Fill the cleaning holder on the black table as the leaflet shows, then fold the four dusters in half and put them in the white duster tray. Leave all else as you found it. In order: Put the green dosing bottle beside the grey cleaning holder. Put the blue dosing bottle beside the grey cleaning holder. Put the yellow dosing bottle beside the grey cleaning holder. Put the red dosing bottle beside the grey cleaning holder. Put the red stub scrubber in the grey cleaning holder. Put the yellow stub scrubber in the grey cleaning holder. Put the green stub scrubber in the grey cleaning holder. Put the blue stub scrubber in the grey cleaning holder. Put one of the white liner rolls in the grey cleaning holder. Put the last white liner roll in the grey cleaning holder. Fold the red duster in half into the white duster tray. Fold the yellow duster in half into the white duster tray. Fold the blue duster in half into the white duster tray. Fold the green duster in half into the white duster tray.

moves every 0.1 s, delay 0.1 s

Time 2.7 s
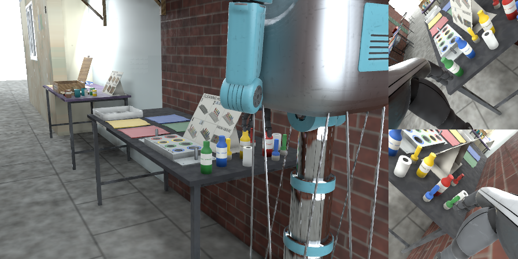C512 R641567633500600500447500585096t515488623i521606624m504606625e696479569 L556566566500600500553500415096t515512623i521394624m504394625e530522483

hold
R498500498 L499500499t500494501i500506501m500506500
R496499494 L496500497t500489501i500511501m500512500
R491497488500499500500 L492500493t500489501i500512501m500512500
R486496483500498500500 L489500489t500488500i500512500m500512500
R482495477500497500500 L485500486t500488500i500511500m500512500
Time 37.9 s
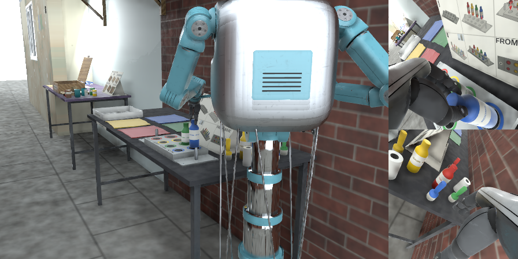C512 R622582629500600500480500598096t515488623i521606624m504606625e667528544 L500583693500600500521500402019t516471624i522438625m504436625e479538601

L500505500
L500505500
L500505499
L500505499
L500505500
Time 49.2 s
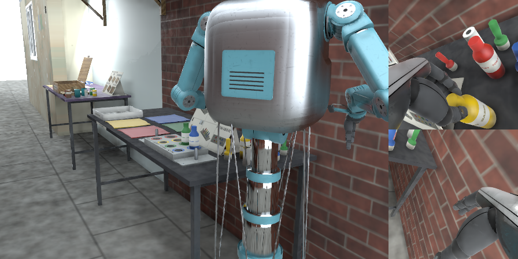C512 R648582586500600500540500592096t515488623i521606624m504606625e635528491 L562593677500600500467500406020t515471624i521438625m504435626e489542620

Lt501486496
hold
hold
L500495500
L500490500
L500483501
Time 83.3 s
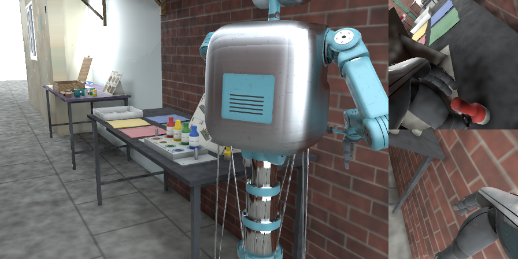C512 R648602586500600500540500592096t515488623i521606624m504606625e629549491 L579601732500600500569500428049t515485624i521421625m504421626e550541658

hold
hold
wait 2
Lt500495500i500505500m500506500
hold
Li500505500m500506500
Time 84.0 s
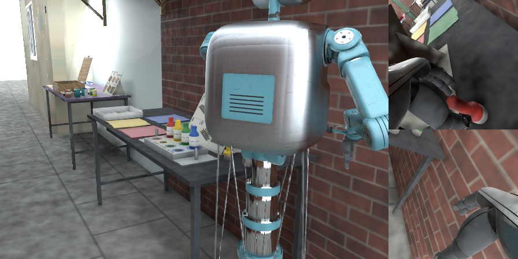C512 R648602586500600500540500592096t515488623i521606624m504606625e629549491 L579603732500600500569500428047t515484624i521422625m504422626e550540658

Lt500496500i500505500m500506500
Lt500496500i500505500m500506500
Li500505500m500506500
Lt499496500i500505500m500506500
Lt499496500i500505500m500506500
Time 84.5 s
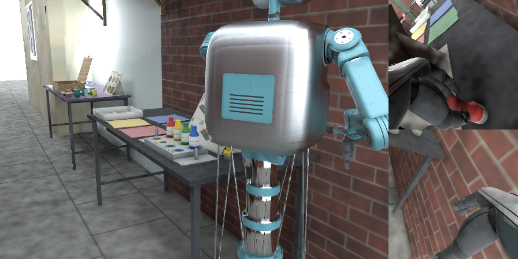C512 R648602586500600500540500592096t515488623i521606624m504606625e629549491 L579603732500600500569500428031t516478624i521430625m504432626e550540658

Lt500496500i500505500m500506500
Lt500495500i500505500m500506499
Lt500495500i500505500m500506499
Lt500495500i500505500m500506500
Lt500501500i500506500m500501500
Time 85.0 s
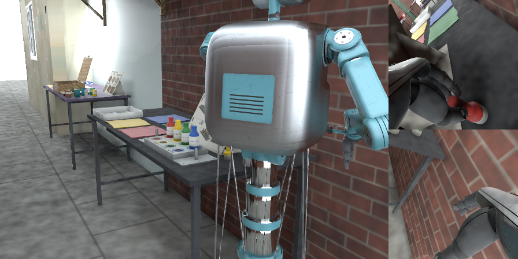C512 R648602586500600500540500592096t515488623i521606624m504606625e629549491 L579603732500600500569500428018t515473625i521438626m504441626e550540658

Li500506500m500500499
L500501500i500506500
Lt500494499i500502499m500503499
Lt501488498i499504498m501505499
Lt501487497
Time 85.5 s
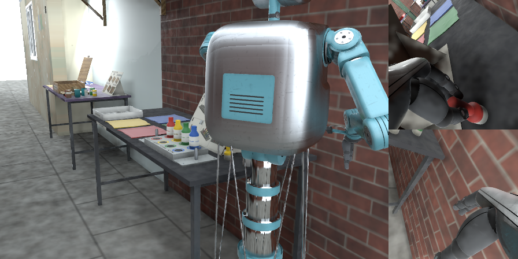C512 R648602586500600500540500592096t515488623i521606624m504606625e629549491 L579603732500600500569500428016t515474625i521444626m504441625e550540658

Lt501487497i499506498
Lm500506498
Li500507497m500506497
hold
hold
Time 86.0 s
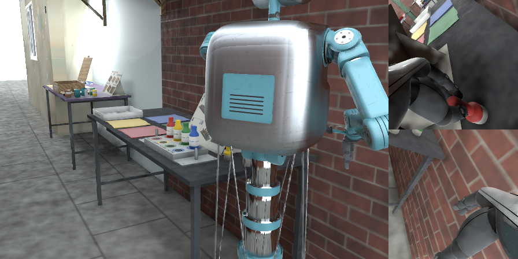C512 R648602586500600500540500592096t515488623i521606624m504606625e629549491 L579603732500600500569500428013t516472625i521444625m504442626e551540658

L501495500
L501489499
L500481499
L500474498
L503468493
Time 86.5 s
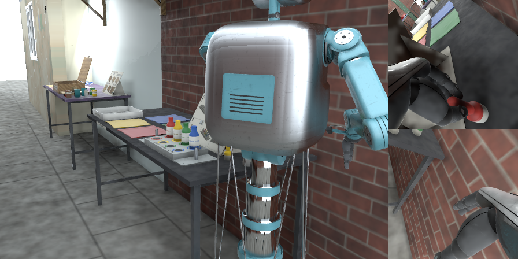C512 R648602586500600500540500592096t515488623i521606624m504606625e629549491 L579597732500600500569500428013t516472625i522445625m504442625e549541657

L507466486499501500500t500487496
L512471477499503500500t501485496i499507498m500507497
L516479470500505500500t501484495i499508497
L518484466500506501500t501483495e500511487
L518485464499506501500m501508497
